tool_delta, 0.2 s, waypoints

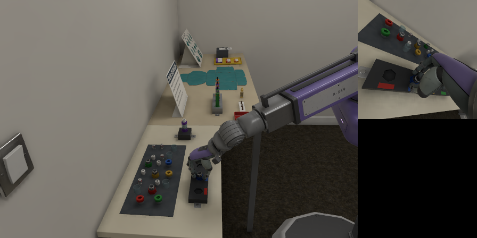R 36 638 784, -1 100 3, -87 -2 49, 25, tips 15 26 122, 24 64 122, 5 68 123, -8 28 65, -18 31 57. Base. Camera 671, -3 46 89, 100 6 0

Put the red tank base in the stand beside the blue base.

R500501495500500500514t500494500i500510500m500507500r500501505l500501509 B500500500
